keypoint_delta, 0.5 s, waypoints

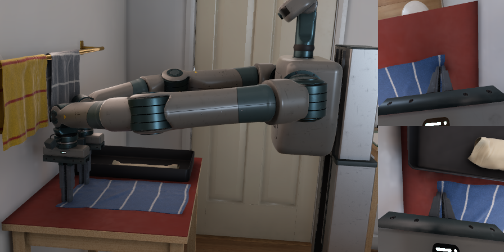R -343 526 1377, -1 100 0, 99 1 -11, 7. L -358 526 1224, -1 100 0, -99 -1 11, 6. Base. Camera 539, 1 23 97, 100 -3 0

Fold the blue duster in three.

R506502500505500499495500501 L506502500505500499495500501 B500500500
